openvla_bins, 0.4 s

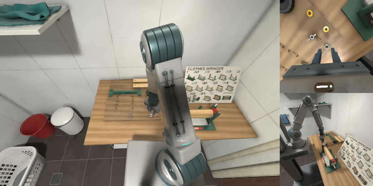R 84 134 802, 0 62 79, 76 51 -40, 32. Base. Camera 1567, 0 -62 -78

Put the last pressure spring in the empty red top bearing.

127 144 146 128 128 128 74 128 128 128
